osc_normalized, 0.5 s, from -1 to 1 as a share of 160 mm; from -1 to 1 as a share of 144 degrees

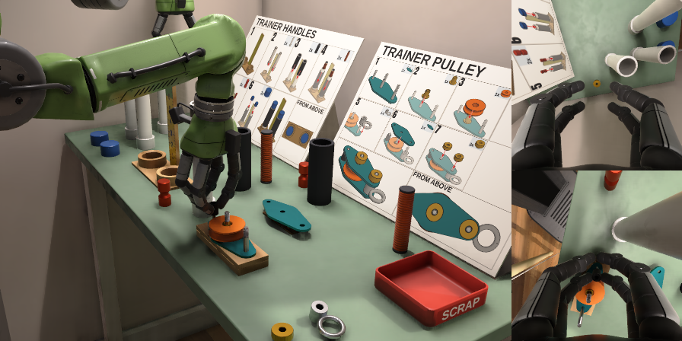R 337 6 62, -9 9 -99, 71 70 0, 0, tips 18 -9 145, 18 8 144, -18 13 146, -18 -14 146. L 286 592 193, 1 -4 -100, -98 -20 0, 36, tips 18 26 147, 18 -26 147, -18 -26 147, -18 26 147. Base. Camera 325 -807 455, 10 92 -39, 99 -11 0

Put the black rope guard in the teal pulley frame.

[0.000, 0.002, -0.081, 0.000, 0.000, 0.000, 1.00, 0.000, 0.000, 0.000, 0.000, 0.000, 0.000, 0.000, 0.000, 0.000, 0.000, 0.000, 0.000, 0.000, 0.000, 0.000, 0.000, 0.000, 0.000, 0.43, 0.000, 0.000, 0.000, 0.000, 0.000, 0.000, 0.000, 0.000, 0.000, 0.000, 0.000, 0.000, 0.000, 0.000, 0.000]
